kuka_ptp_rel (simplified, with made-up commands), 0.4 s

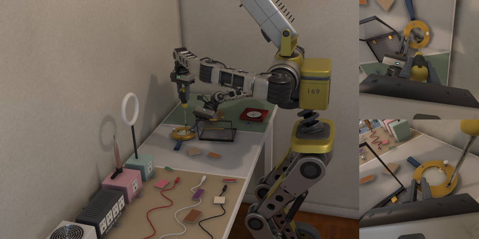R joints 28 37 -50 97 -104 35 -38, 479 -39 38, 39 78 -49, 90 -44 1, 13. L joints 95 -15 -95 36 -83 90 118, 530 -82 189, 0 0 -100, 93 -37 0, 32. Torso joints 366. Base. Camera -141 1696 949, 33 -84 -42, -94 -33 -8

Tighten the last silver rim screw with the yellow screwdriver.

R: PTP_REL {A1 0.02, A2 -0.01, A3 0.01, A4 -0.07, A5 0.10, A6 0.01, A7 -0.09}
R: GRIP(0.0)
L: PTP_REL {A1 -0.69, A2 0.01, A3 0.31, A4 0.18, A5 -0.72, A6 -0.21, A7 -28.71}
L: GRIP(0.0)
